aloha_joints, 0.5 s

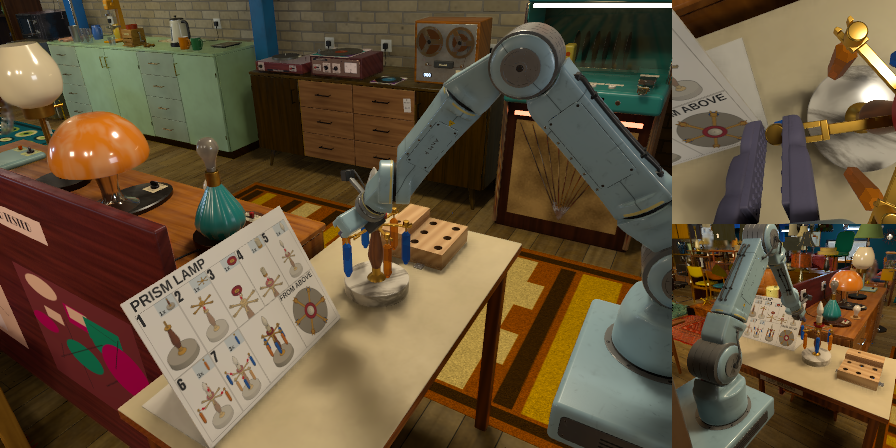R joints -7 37 -3 107 63 -9 132, 676 31 215, 65 -8 -76, -12 -99 1, 12. Torso joints 525. Camera 114 850 760, 52 -71 -47, -82 -56 -6
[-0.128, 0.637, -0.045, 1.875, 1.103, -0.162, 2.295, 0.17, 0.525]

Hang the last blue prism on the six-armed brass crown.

[-0.095, 0.632, -0.015, 1.886, 1.090, -0.172, 2.298, 0.00, 0.525]
